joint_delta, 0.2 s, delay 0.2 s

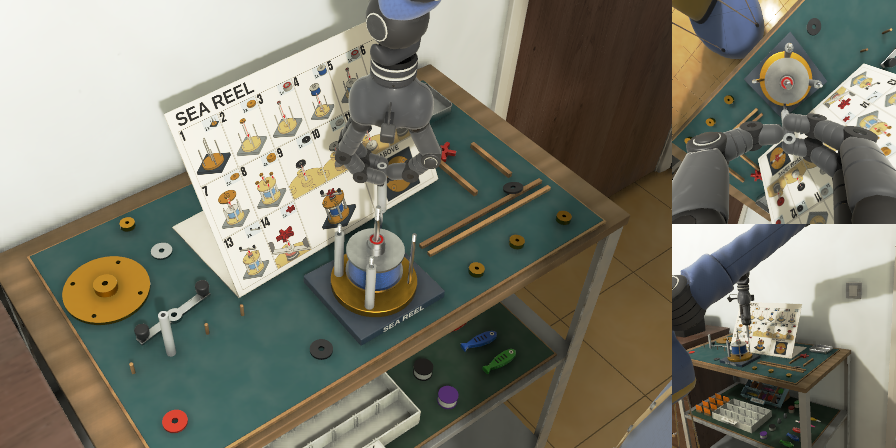R joints 125 29 -117 120 -67 21 142, 650 -92 200, 1 0 -100, 81 59 1, 0, tips 0 -12 158, 15 8 159, -15 9 159. Torso joints 674. Base. Camera 54 594 1039, 49 -49 -72, -70 -72 1

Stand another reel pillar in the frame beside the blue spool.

R461499486506515453505500t500502499i500499500m500499499 B500500500
